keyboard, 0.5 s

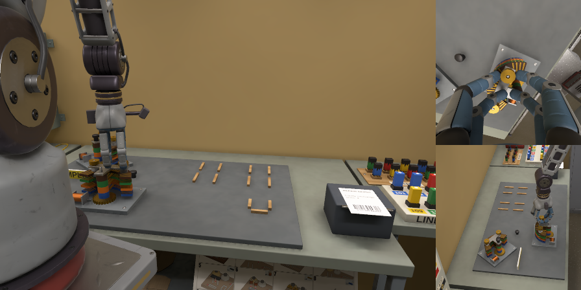R -256 273 702, 0 100 -1, 28 0 -96, 25, tips 18 -20 147, 18 20 147, -18 10 143, -18 -10 143. Base. Camera 388, 0 31 95, 100 -1 0

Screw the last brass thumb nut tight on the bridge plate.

> d8 s10 q39 z7 thumb 0 -2 0 index 0 2 0 middle 0 12 3 ring 0 -12 3
